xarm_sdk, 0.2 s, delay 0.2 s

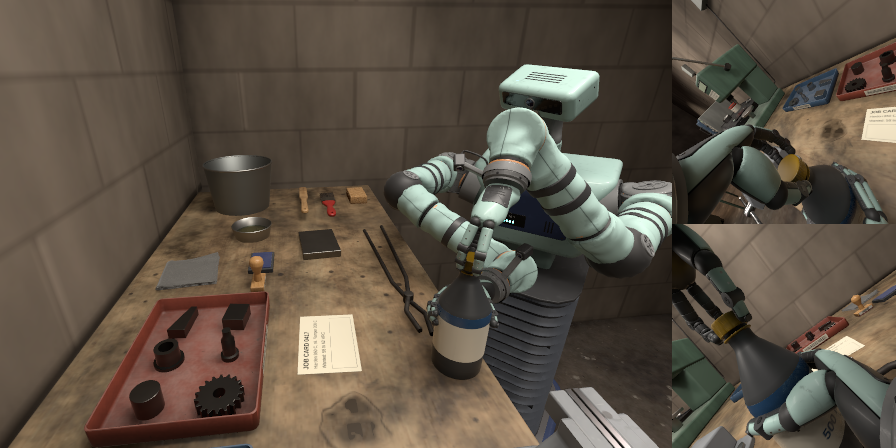R 663 26 95, 90 42 -8, 42 -91 1, 71, tips 20 1 105, 22 86 103, 7 83 106. L 656 22 196, 12 -4 -99, -98 -19 -11, 37, tips 20 -15 104, 27 -63 105, 4 -66 105. Camera 1140 152 455, -72 -57 -40, -62 78 -1
right.set_servo_cartesian([663.0, 26.1, 94.6, 173.8, -85.4, 31.2])
right.set_gripper_position(750)
right.move_thumb(20.1, 1.1, 105.5)
right.move_index(21.9, 86.2, 103.1)
right.move_middle(6.9, 83.3, 105.6)
left.set_servo_cartesian([656.0, 21.8, 196.0, -173.7, -3.7, -79.4])
left.set_gripper_position(385)
left.move_thumb(19.9, -15.2, 103.9)
left.move_index(26.9, -62.6, 104.6)
left.move_middle(4.3, -66.1, 105.3)

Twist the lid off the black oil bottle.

right.set_servo_cartesian([663.9, 25.3, 81.8, 189.4, -85.4, 15.6])
right.set_gripper_position(591)
right.move_thumb(16.0, 46.0, 99.2)
right.move_index(16.8, 58.8, 105.4)
right.move_middle(4.2, 64.3, 103.8)
left.set_servo_cartesian([658.3, 21.3, 194.3, -173.8, -3.7, -79.5])
left.set_gripper_position(543)
left.move_thumb(13.2, -6.9, 105.1)
left.move_index(19.9, -70.7, 105.4)
left.move_middle(5.7, -71.3, 105.4)
